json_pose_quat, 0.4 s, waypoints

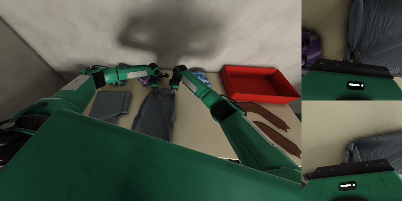R 673 9 17, -11 8 -99, -97 -21 9, 10. L 642 137 16, -8 -13 -99, -98 -19 10, 9. Base. Head 17 57. Camera 122 21 698, 51 16 -84, 29 -96 0
{"right": {"position": [0.673, 0.009, 0.017], "rotation": [0.005, 0.774, -0.629, -0.067], "gripper": 0.010}, "left": {"position": [0.642, 0.137, 0.016], "rotation": [0.074, 0.771, -0.632, 0.011], "gripper": 0.009}, "base": [0.000, 0.000, 0.000], "head": [0.299, 1.001]}

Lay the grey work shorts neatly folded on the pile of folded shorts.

{"right": {"position": [0.671, 0.006, 0.019], "rotation": [0.007, 0.774, -0.629, -0.068], "gripper": 0.005}, "left": {"position": [0.639, 0.138, 0.020], "rotation": [0.073, 0.771, -0.633, 0.007], "gripper": 0.005}, "head": [0.300, 1.000]}
